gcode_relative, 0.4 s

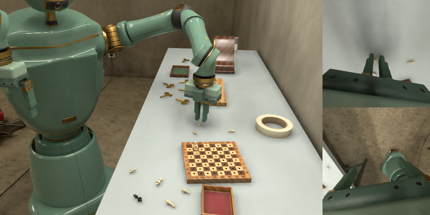R 486 -227 967, 0 0 -100, -77 -64 0, 110. L 623 301 828, -1 0 -100, 92 39 -1, 15. Camera 1190 -291 1283, -71 53 -46, 60 80 -1

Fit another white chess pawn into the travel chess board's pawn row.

T2 G91 G1 X1.7 Y1.4 Z-13.2 A0.0 B0.0 C-0.8 S14.9
